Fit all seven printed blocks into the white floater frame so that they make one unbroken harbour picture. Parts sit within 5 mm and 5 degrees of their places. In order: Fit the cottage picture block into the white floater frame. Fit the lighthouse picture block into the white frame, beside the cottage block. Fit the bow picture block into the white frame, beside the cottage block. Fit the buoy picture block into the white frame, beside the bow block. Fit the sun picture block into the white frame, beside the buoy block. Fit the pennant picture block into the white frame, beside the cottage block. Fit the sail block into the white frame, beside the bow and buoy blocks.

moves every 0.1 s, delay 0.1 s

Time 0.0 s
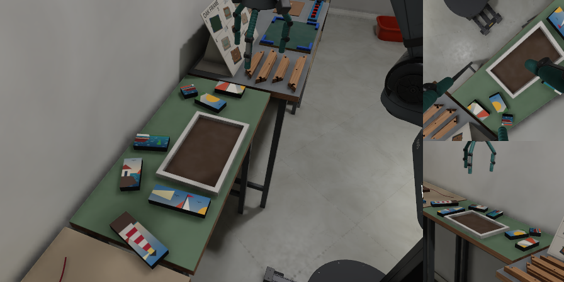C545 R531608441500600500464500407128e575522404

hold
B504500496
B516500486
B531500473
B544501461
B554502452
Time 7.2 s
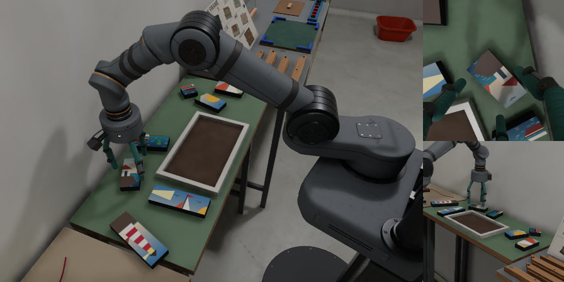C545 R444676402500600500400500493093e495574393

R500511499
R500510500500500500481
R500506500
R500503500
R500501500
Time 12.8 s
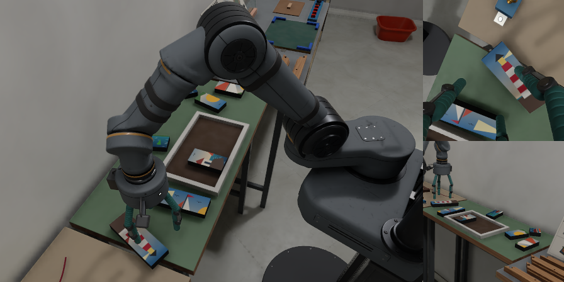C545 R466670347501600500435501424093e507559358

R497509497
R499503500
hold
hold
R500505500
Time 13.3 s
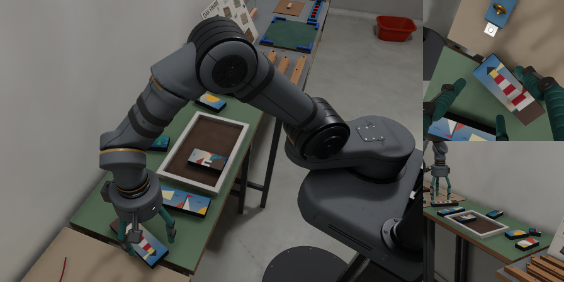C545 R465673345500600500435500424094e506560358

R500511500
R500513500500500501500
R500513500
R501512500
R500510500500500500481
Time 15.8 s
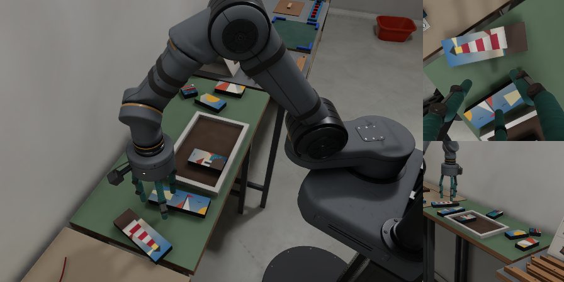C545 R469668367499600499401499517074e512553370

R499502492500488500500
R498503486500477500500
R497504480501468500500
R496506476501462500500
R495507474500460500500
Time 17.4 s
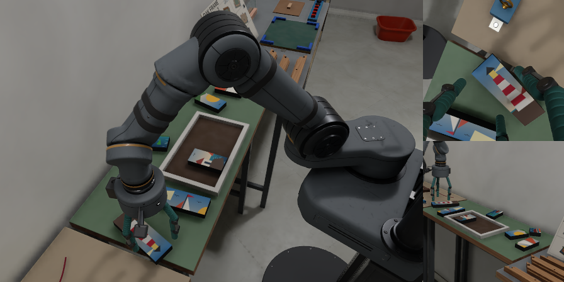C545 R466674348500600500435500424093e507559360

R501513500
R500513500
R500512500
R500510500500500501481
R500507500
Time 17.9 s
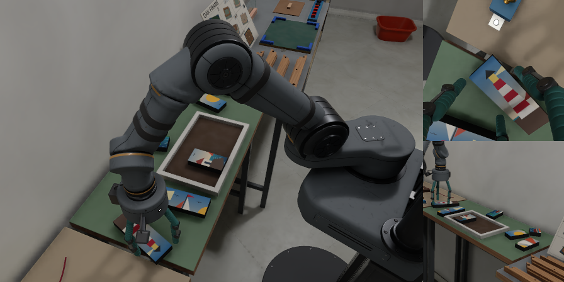C545 R467680348500600500435500424093e504562359

hold
hold
hold
R500491500
R500481501500502500494
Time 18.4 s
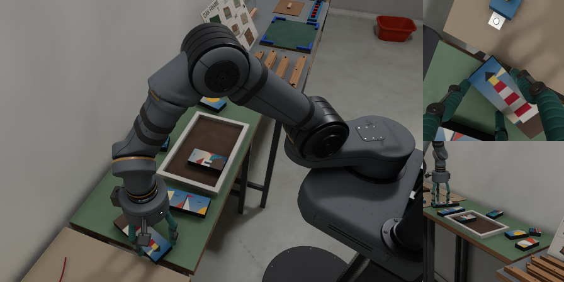C545 R467681348499600500435499424078e504562359

R502471508500512500500
R503467516500524500500
R505476525500536500500
R507489531500544499500
R507497534500548499500
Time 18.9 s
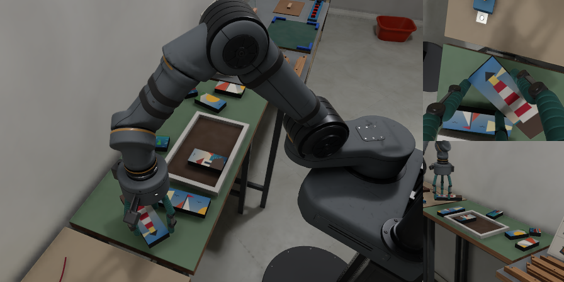C545 R468668356499600500410499457077e512554366

R507500533500549500500
R507500533500549500500
R508500533500549500500
R507500534501549499500
R507500534501549499500
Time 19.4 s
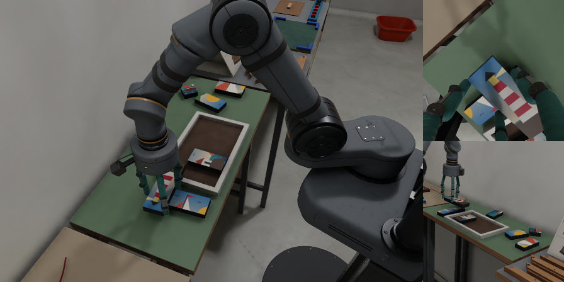C545 R472668374499600499411500545077e514552375

R507499533501549500500
R507499533501549500500
R507499534500549500500
R507501534500549499500
R507502532500547499500
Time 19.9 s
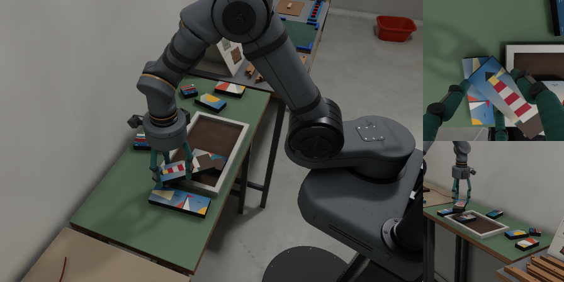C545 R475668392499600499482501598077e516552384

R506504528501542499500
R504509519501529500500
R502513510501515500500
R501509503501505500500
hold
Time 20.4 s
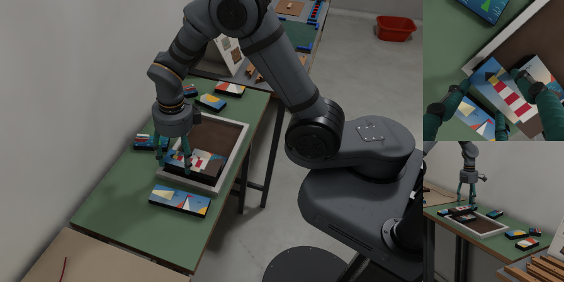C545 R477672403499600500537501593077e514554389

R501499500500500500500
hold
R500500500
R499502500500500499500
R498504500
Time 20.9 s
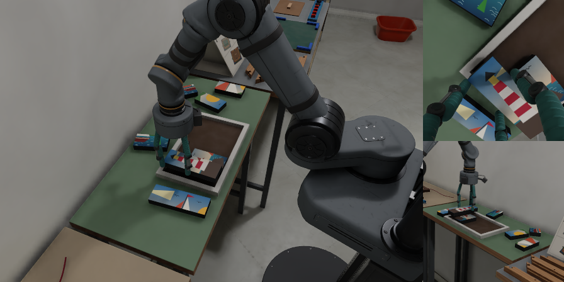C545 R477672403499600500537501593077e514554389

R498507500
R499509500
R500511500
R500510500
R501508500
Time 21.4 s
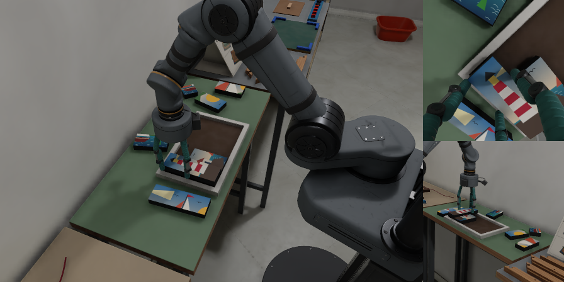C545 R477677403500600500537500593077e511557390

R500506500
R500503500
R500501500500499500510
R500501500500499500508
hold
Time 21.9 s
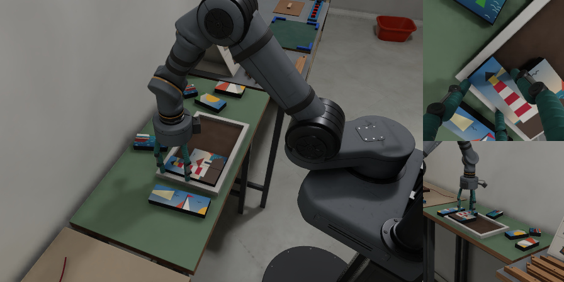C545 R477679403500600500536500593082e510558390

R500500500
hold
hold
hold
R500490500
R500480503500501500495
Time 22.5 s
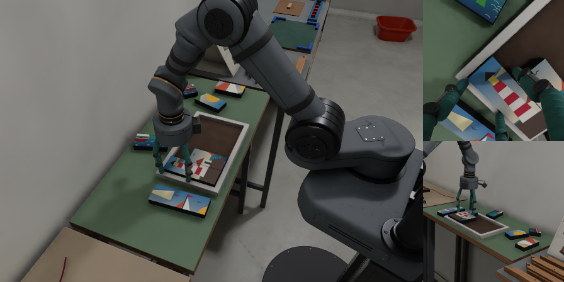C545 R477678403500600500536500593086e510557390

R501474515500504500500
R503475531500507500500
R504484549500511500500
R505494560500514500500
R505500565501514500500
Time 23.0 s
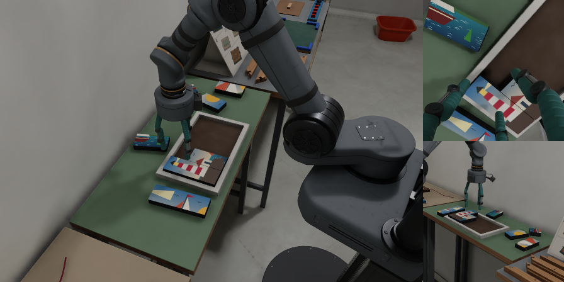C545 R478668422500600500550500586080e516555400

R505501566501514501500
R506501565501515501500
R506500564501515501500
R505500564501514501500
R504500563501514501500
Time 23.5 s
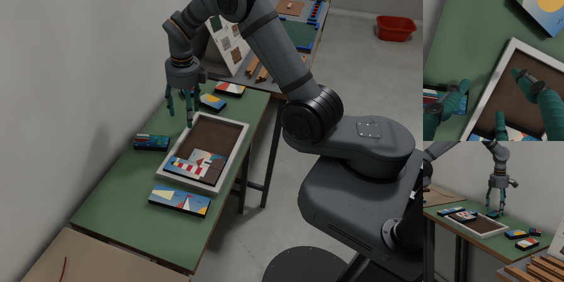C545 R481668457499600501572500570080e518563423

R505500564501514501500
R505500564501514502500
R505500565501514502500
R504501564501514502500
R504502559502513501500
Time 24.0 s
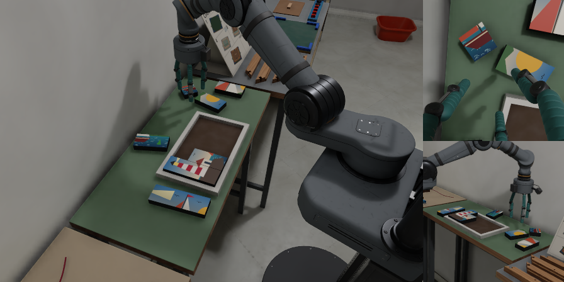C545 R483668491498600502587501549080e521579446

R503504551502511501500
R501508533501507502500
R500512517501504502500
R497509506
R497503502
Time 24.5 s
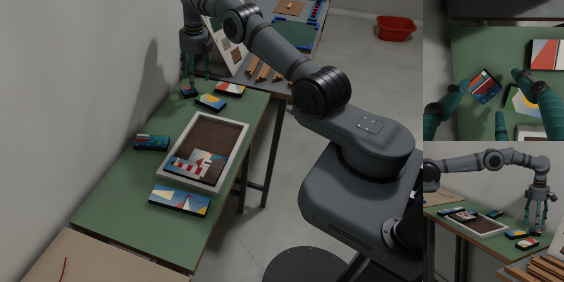C545 R484673506497600503593502538080e523595458

hold
hold
R499505501
R498510502
R498513503501500500500
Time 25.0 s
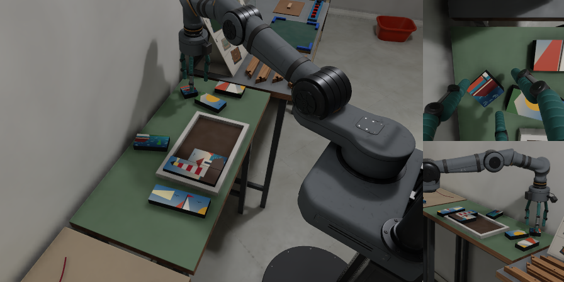C545 R484675507497600503593502538080e523597459

R499513502
R499512500
R500510500500500501481
R500506501
R500503501
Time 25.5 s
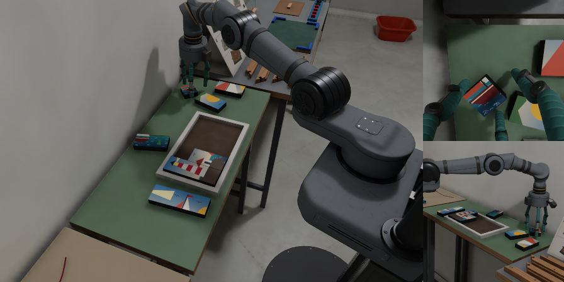C545 R483680507496600504593502538076e522599459

hold
hold
hold
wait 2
R500491500500500500507
R500480499
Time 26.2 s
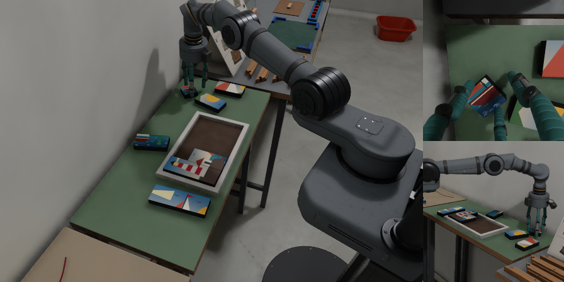C545 R483681507496600504593502538065e522598458

R503468492500498500500
R507464483500495499500
R510474469500491499500
R514489458500488499500
R517497450500486499500
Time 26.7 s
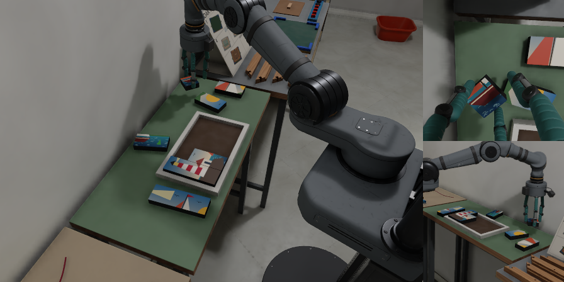C545 R486667498495600504589502546065e524576447

R520499444499484499500
R521500440499483498500
R522501438499482498500
R521500439498482498500
R521500439498482499500
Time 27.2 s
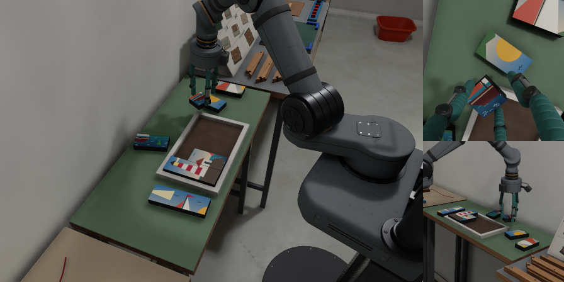C545 R497666468494600504570501571065e529557424

R522501440498483499500
R522501439499483499500
R520501442499483498500
R518503447499485498500
R514507460498489499500
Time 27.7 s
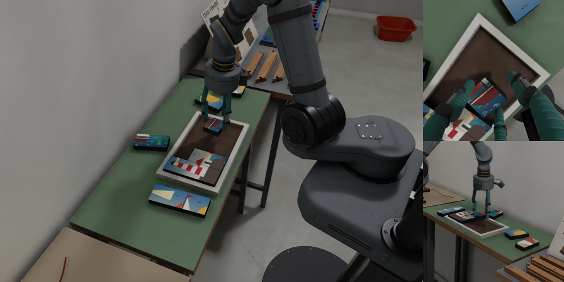C545 R508666437494600502544500590065e536547404

R508512477498493499500
R503513491
hold
R500502500500500500500
hold
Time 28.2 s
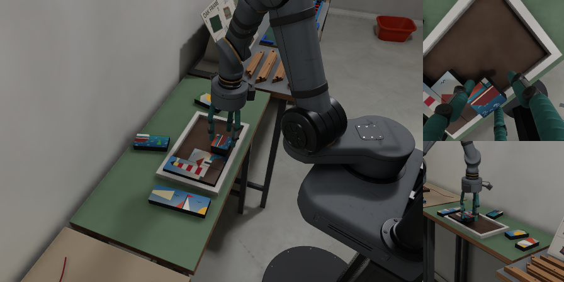C545 R511671428495600500537502593065e535547403

hold
hold
R501504500
R502508499499500501500
R501510499
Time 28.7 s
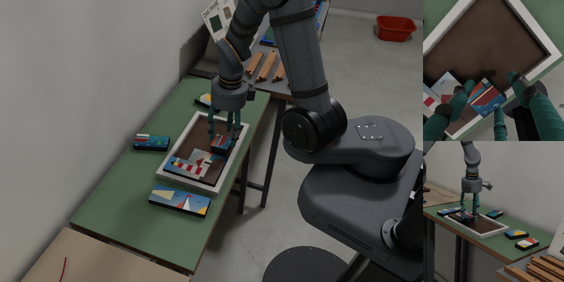C545 R512672428495600500536502593065e534548405

R500511500
R500511500
R500511499
R500508500
R500506500
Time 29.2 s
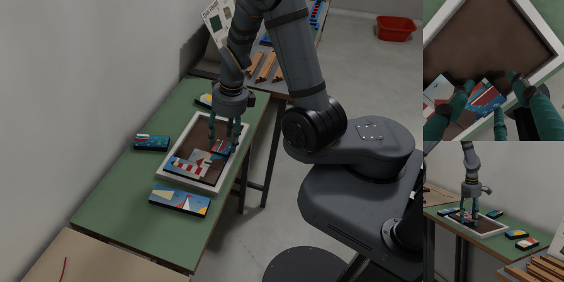C545 R512678428494600499536503593065e532551408

hold
R500501500500500500510
R500500500500500500508
hold
hold
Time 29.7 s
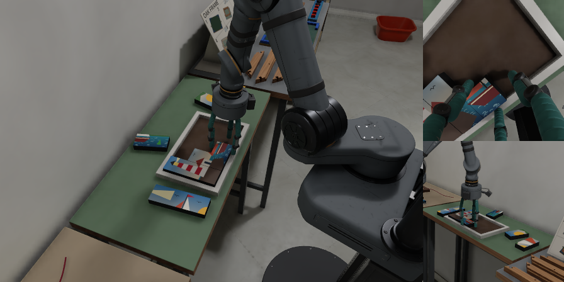C545 R512679428494600500536502593075e531552409

hold
hold
hold
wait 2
R500491500
R498481500501497500521
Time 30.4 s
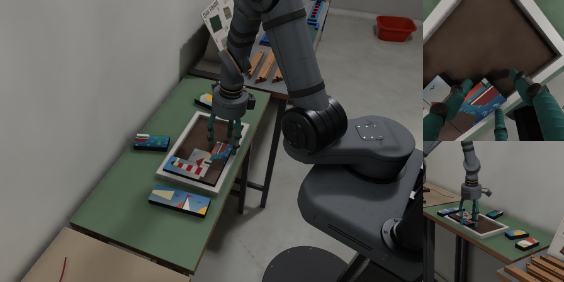C545 R512678428494600500536503593073e532551408

R490476502501483500500
R480478503502466499500
R473487505502455499500
R470496506502450499500
R469500506502449499500
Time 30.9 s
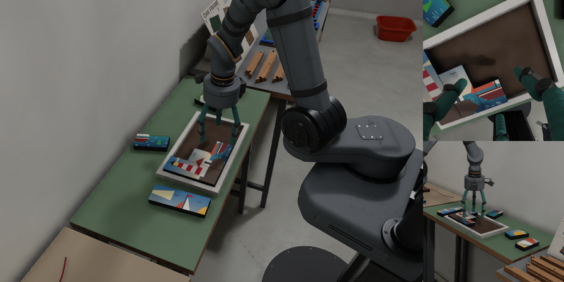C545 R503669430495600500485499599094e530548405

R469501506502449500500
R469501505502449500500
R470500506502448500500
R469500506502448500500
R470500505501449500500
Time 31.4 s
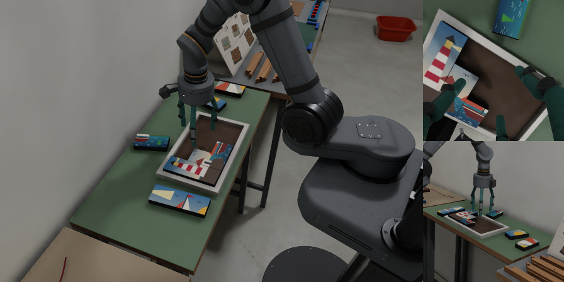C545 R487669433497600500410497544094e521553409

R470500505501450500500
R470500506501449500500
R470500505501449500500
R470500505501449500500
R469500506500449500500
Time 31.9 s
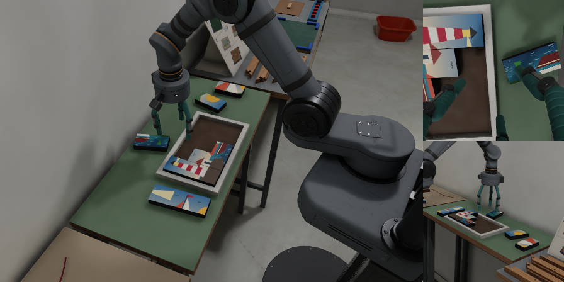C545 R470669435499600501412499452094e512560413

R469501506500449500500
R471503506500451500500
R474505505500455500500
R481509503500468500500
R489513502500482501500
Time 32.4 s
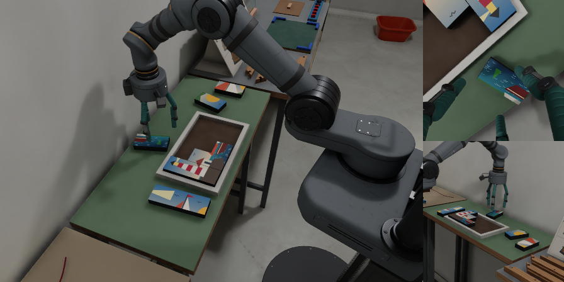C545 R455670437500600500481500402094e503572417

R496509501500493501500
hold
hold
R500500500
R500501500
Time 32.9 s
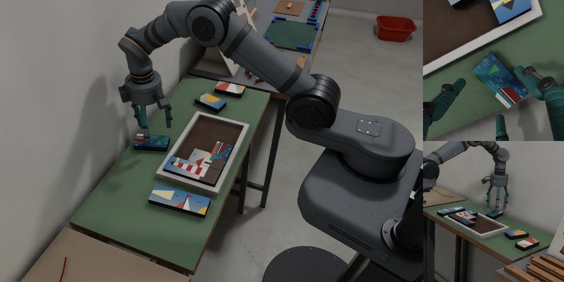C545 R454673438500600500491500400094e503574418

R500505500
R499510499
R499512499
R499513499
R500512500
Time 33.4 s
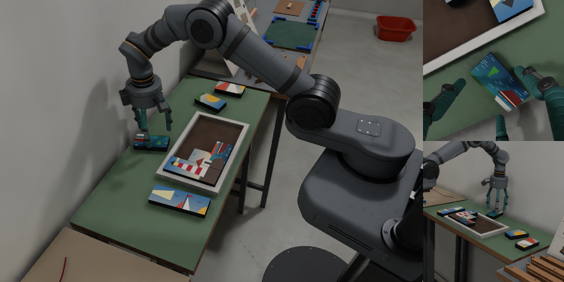C545 R453678437500600500491500400094e501576418

R500510500500500501480
R501506500
R500503500
hold
R500500500
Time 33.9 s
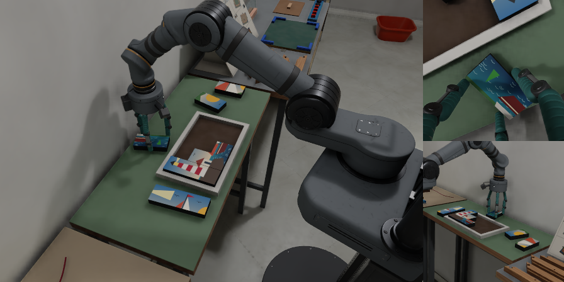C545 R453681437499600500491500400078e501577418

hold
R500500500500500500495
R500499500
R500492500
R501484501
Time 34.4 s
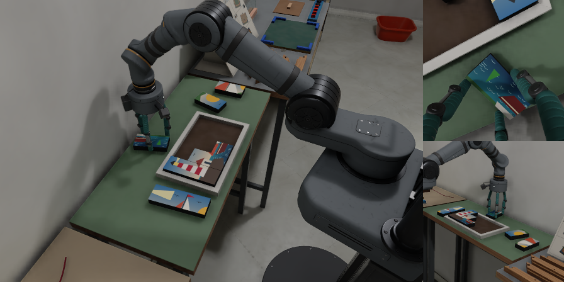C545 R453681437499600500491500400077e501576418

R507473501500496500500
R515466502500491500500
R532474503500481499500
R548487504500472499500
R556496505500467499500
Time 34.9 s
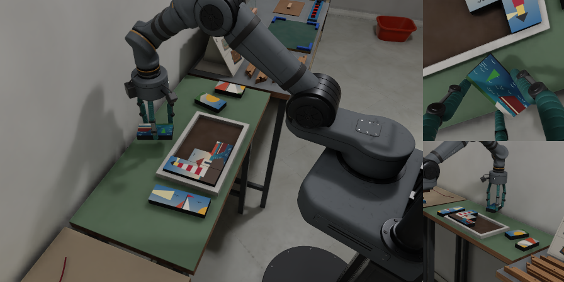C545 R463668439499600501512501401077e512562418

R558499506500466499500
R559500506500466498500
R559500506499466498500
R558500506499466499500
R556500505500466499500
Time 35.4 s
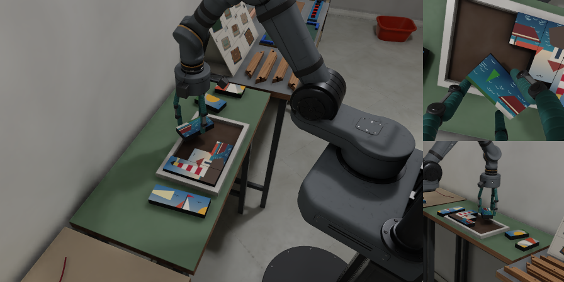C545 R494668442498600500568501427077e532550423

R550502505500470499500
R540505504500476499500
R525510502500485499500
R511512501500493499500
R503509500
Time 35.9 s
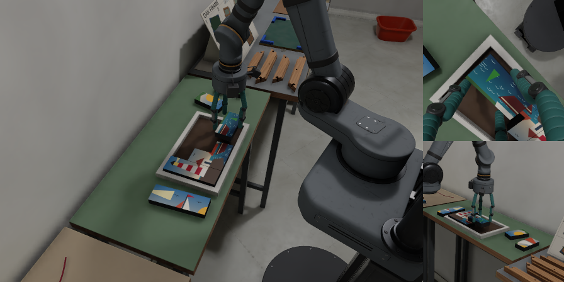C545 R515670444498600500593502463077e542547427

hold
hold
hold
R500502501499500500500
R500505502499500499500
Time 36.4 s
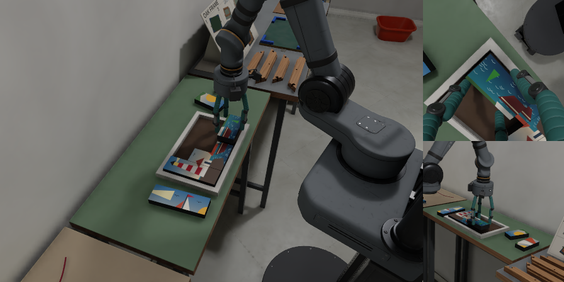C545 R515672445499600500593501463077e541548427

R501508502
R500510500
R500511499
R500510500
R500508500
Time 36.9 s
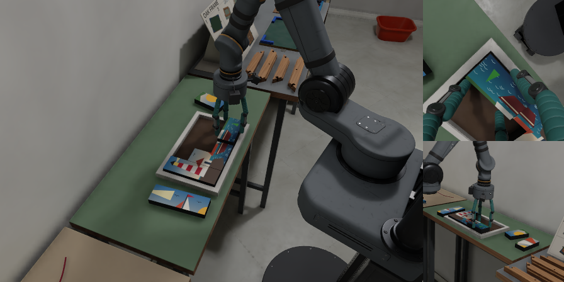C545 R515677445500600500593500463077e537551430

R500506500
R500503500
R500501500500500500510
R500500500500500500508
hold
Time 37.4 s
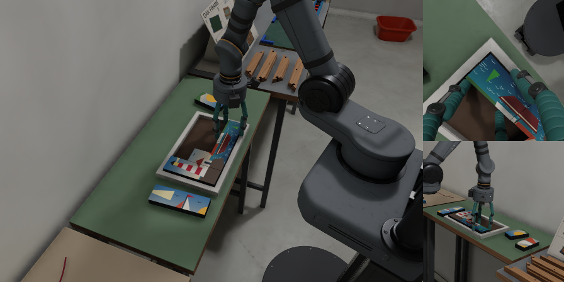C545 R515679445500600500593500463079e536552431

R500500500
hold
hold
R500491500
R500481502500503500508
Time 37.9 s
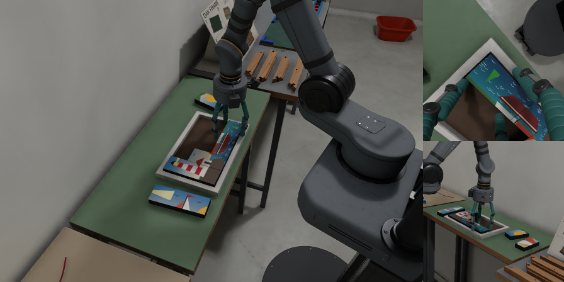C545 R515678445500600499593500463085e537551431

R496475513500515500500
R493476526500530500500
R489486538500541500500
R488496543500548499500
R487501546500551499500
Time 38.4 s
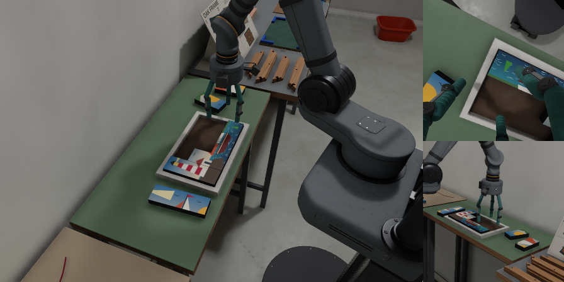C545 R511669460500600499558499418093e540551434

R487501545500551500500
R488500545501551500500
R488500545502550500500
R488502543502548500500
R489505538501543500500
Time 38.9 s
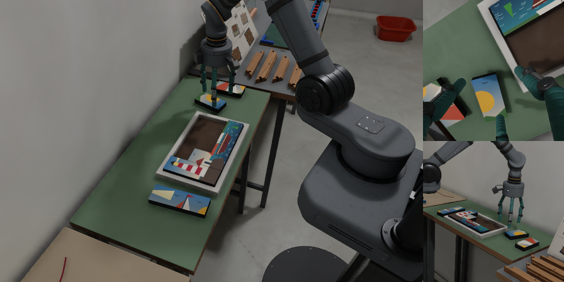C545 R504669483501600499468499405093e535562446

R492510526501529501500
R496513514501516501500
R498509505
hold
hold
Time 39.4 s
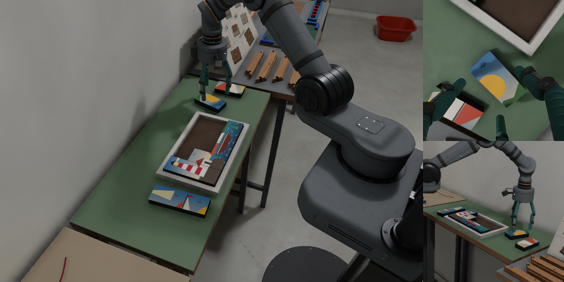C545 R502673491500600499442499418093e533569452

R500500500501500500500
hold
hold
R500505500
R499511500
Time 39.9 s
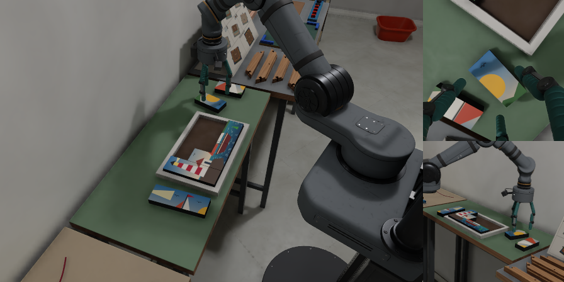C545 R502674491500600500442500418093e532569451

R499513500
R499513500
R500512499
R500510500500500500481
R500506500
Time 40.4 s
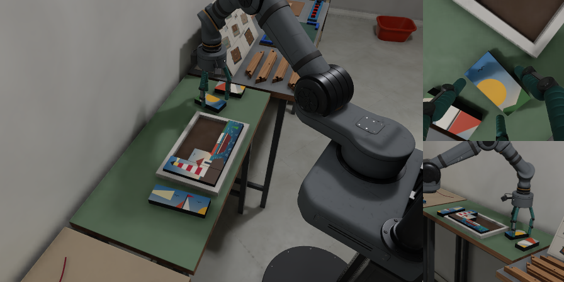C545 R501681491500600500442500418093e531572453

hold
hold
R500500500
hold
R500500500501500500495
